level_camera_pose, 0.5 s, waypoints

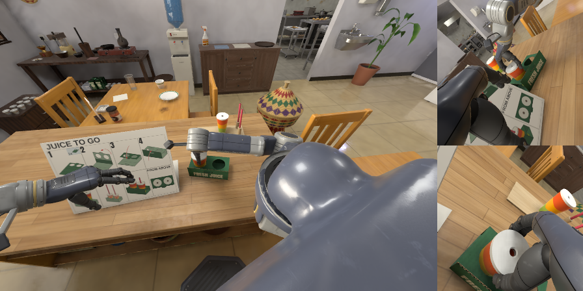R -89 519 433, 0 100 0, -9 0 100, 59, tips 15 10 124, 24 84 125, 6 84 125, -10 43 56, -22 42 51. L -313 412 202, 26 94 22, -72 35 -61, 96, tips 15 12 123, 23 -105 124, 6 -106 126, -10 -40 66, -22 -39 59. Base. Head -43 46. Camera 625, 0 72 69, 100 0 0
R478630358500600500491500600059t500500500i500500500m500500500r500500500l500500500 L422603300526594522428535439096t500500500i500500500m500500500r500500500l500500500 B500500500 E500500

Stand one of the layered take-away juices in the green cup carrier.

R478630358499600500491500600066t500495500i500504500m500504500l501500500 Lt500499501r500501499l500500499 E501500
